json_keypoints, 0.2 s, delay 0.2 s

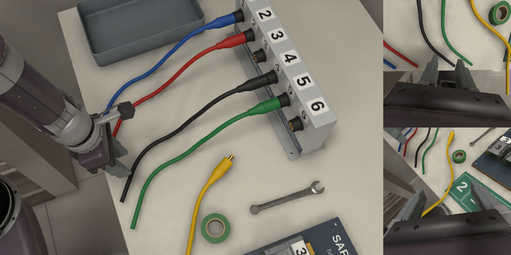R 308 -55 940, 34 72 -61, 89 -45 -4, 94. L 290 262 910, 28 -12 -95, 4 -99 13, 37. Camera 417 -37 1690, 3 40 -91, 98 -19 -5
{"right": {"points": [267.9, -140.9, 1012.7, 257.4, -29.1, 941.7, 359.1, -80.4, 937.4]}, "left": {"points": [256.4, 276.1, 1024.4, 290.6, 234.0, 913.6, 288.4, 290.3, 906.1]}}

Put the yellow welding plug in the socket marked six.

{"right": {"points": [268.3, -141.0, 1012.2, 257.8, -29.1, 941.3, 359.6, -80.4, 937.0]}, "left": {"points": [288.1, 248.4, 1013.7, 311.9, 234.1, 893.5, 298.6, 289.2, 897.8]}}
